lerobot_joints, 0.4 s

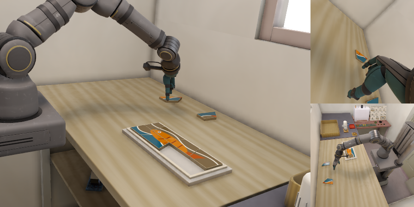R joints -16 46 -28 84 -108 -46 81, 607 44 71, 8 -5 -100, 67 74 1, 47, tips 13 -1 104, 13 80 105, 6 37 62. Torso joints 521. Base. Camera -73 -901 431, 52 79 -33, 85 -52 8
{"j1.pos": -15.7, "j2.pos": 46.0, "j3.pos": -28.0, "j4.pos": 83.6, "j5.pos": -108.4, "j6.pos": -45.7, "j7.pos": 80.8, "grip.pos": 58, "thumb_x.pos": 13.0, "thumb_y.pos": -1.1, "thumb_z.pos": 104.4, "index_x.pos": 13.0, "index_y.pos": 79.6, "index_z.pos": 105.4, "middle_x.pos": 5.5, "middle_y.pos": 37.0, "middle_z.pos": 61.9, "t1.pos": 521.0, "forward.pos": 0.0, "left.pos": 0.0, "turn_left.pos": 0.0}

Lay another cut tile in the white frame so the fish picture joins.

{"j1.pos": -18.8, "j2.pos": 64.0, "j3.pos": -25.4, "j4.pos": 53.0, "j5.pos": -112.0, "j6.pos": -44.4, "j7.pos": 77.3, "grip.pos": 58, "thumb_x.pos": 13.1, "thumb_y.pos": -1.7, "thumb_z.pos": 104.3, "index_x.pos": 13.0, "index_y.pos": 79.9, "index_z.pos": 105.4, "middle_x.pos": 5.5, "middle_y.pos": 37.0, "middle_z.pos": 62.0, "t1.pos": 521.0, "forward.pos": 0.0, "left.pos": 0.0, "turn_left.pos": 0.0}
